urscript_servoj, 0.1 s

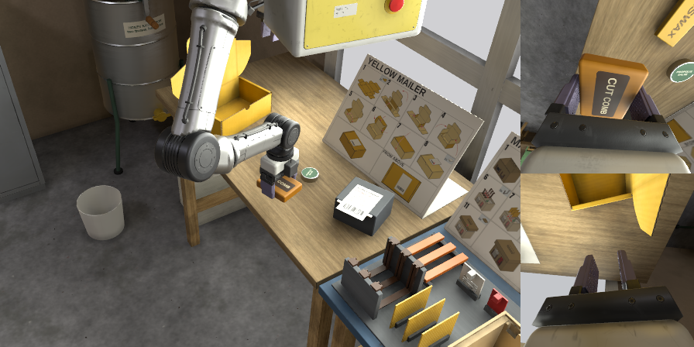R joints 72 17 -107 69 88 -60 -62, 558 -62 231, -6 12 -99, 90 44 0, 33. L joints -35 29 -51 117 -12 -75 86, 13 128 89, 0 0 -100, 45 -89 0, 75. Torso joints 611. Base. Camera -988 568 1059, 71 -27 -65, -35 -93 1
servoj([1.2619, 0.2885, -1.8611, 1.2130, 1.5401, -1.0556, -1.0839]) # right
rq_move(164) # right
servoj([-0.6059, 0.5026, -0.8944, 2.0426, -0.2026, -1.3007, 1.4940]) # left
rq_move(52) # left
set_torso([0.611])
set_base([0.000, 0.000, 0.0000])

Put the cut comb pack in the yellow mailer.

servoj([1.2631, 0.2878, -1.8603, 1.2099, 1.5410, -1.0567, -1.0863]) # right
servoj([-0.5150, 0.5282, -0.9028, 2.1381, -0.1150, -1.4251, 1.3399]) # left
rq_move(79) # left
set_base([0.000, 0.000, -0.0001])
